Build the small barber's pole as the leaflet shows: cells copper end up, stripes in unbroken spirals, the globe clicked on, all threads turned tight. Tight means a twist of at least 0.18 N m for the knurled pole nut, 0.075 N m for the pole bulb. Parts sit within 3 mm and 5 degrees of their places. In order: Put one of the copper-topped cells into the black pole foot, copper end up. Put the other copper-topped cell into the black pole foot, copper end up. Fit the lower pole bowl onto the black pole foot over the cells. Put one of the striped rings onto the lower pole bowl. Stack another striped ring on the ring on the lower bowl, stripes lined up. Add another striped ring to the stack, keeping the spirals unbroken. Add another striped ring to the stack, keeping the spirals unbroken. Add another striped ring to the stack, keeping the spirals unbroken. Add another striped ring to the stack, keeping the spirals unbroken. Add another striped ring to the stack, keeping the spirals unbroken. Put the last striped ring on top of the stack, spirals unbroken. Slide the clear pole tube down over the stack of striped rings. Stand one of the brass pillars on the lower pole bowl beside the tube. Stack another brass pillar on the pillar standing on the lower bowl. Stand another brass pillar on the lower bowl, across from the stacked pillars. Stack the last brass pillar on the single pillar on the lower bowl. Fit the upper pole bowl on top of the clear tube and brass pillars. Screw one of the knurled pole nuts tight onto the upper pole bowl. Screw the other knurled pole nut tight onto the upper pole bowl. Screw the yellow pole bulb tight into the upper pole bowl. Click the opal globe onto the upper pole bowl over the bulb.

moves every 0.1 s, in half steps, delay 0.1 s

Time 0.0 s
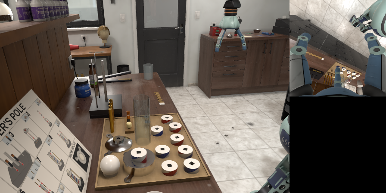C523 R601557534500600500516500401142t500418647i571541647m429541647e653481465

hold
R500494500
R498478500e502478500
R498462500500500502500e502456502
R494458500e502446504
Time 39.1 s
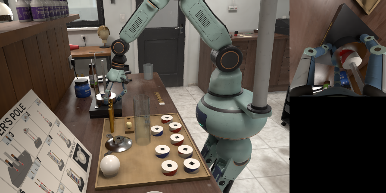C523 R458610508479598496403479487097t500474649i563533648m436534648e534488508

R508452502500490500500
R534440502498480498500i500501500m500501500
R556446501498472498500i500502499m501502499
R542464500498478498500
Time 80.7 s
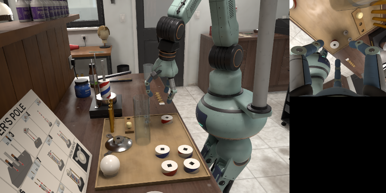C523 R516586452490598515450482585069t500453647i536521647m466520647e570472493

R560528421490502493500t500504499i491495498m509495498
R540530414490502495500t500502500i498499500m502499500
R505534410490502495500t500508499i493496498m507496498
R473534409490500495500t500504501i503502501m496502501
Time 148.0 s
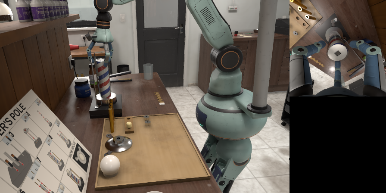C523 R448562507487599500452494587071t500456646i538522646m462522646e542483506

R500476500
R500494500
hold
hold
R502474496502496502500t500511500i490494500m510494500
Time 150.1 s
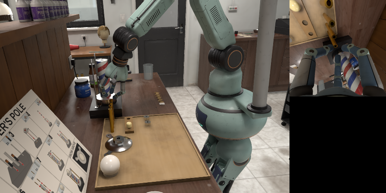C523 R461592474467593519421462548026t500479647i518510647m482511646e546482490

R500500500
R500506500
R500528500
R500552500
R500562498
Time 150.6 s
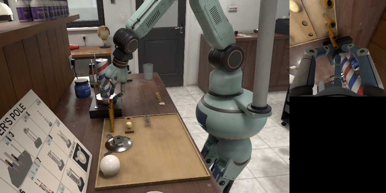C523 R461594474467593519421462548026t500479647i518510647m482511647e545483489

R500560498500500498500
R500536500
hold
hold
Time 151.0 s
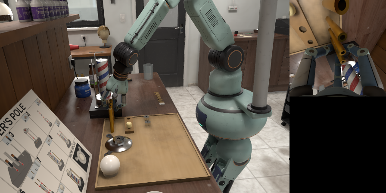C523 R461606473468593519420463548026t500479647i518510647m482511647e539487487

hold
Rt500505500i495498500m504497500
hold
Rt500506500i495497500m504497500
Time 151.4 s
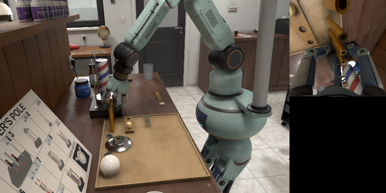C523 R461606473468593519421463548025t500480647i518510647m482510647e539487487

Rt500505500i495497500m505498500
Rt500505500i495497500m505498500
Rt500506500i495497500m505498500
Rt500502499i498498498m501499499
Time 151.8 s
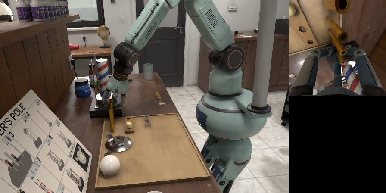C523 R461606473468593519421463548012t500486647i512507648m488507647e539487487

Rt500506496i490494494m508495495
Rt500512493i483490489m515491490
Rt500516491i480488486m519489487
R500496500t500515492m518491488
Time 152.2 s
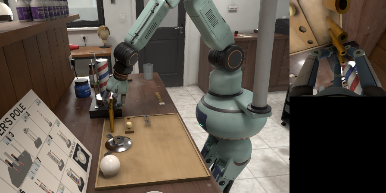C523 R461606473468593519420463548009t500488646i511507647m489506646e539487487

R500482500m518491489
R500462500500498500500t500514493
R500438500500490498500
R500416502500482496500
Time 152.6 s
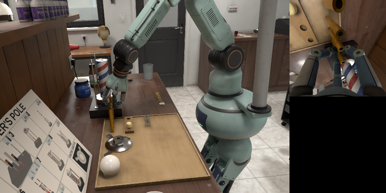C523 R461602473468593519420463548008t500489646i511507647m489505646e541485488

R498402506502472492500
R497396510501464490500i481488487m518493489
R495396512501458488500
R491398518501454490500
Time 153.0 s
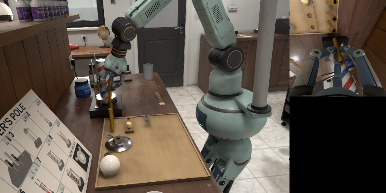C523 R461581474470594513410467530007t500489646i511506646m489505645e551479493

R487400525501450490500
R486400533499448490500
R482406541500448492500
R475410549500446494500
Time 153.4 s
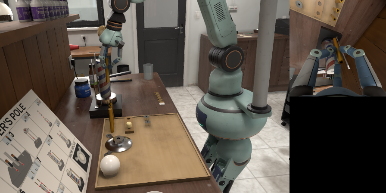C523 R458559479474597503403474495007t500489646i511506646m490505645e556476499

R469420560500446496500
R466430570498448496500
R462442580498448498500t500514492m518494490
R458454586498448500500
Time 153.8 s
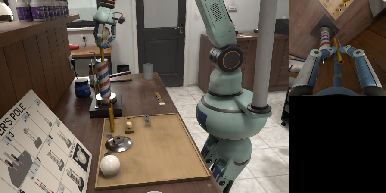C523 R452541492479597492412478458007t500489646i511506646m490505645e552477503

R457462588496450502500
R455464590496452502500
R456476586496458504500
R462494576498466504500
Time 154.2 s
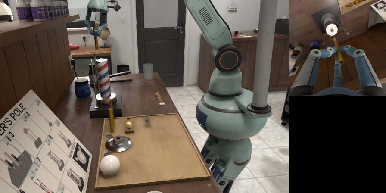C523 R443531511484597481434475429007t500489646i511506646m490506645e538485512

R476516547498476502500
R489532519498484502500
R498522504
R502506500
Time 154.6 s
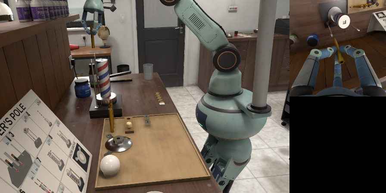C523 R437534522486596476450472418007t500489646i511506646m490506645e529493519

hold
hold
R498510500504500498500
R498518498506500496500
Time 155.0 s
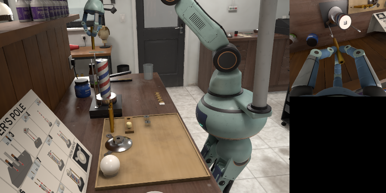C523 R437534522486596476450472418007t500489646i511506646m490506645e529493519

R498518498506500496500
R498512500504500496500
R500508500
hold
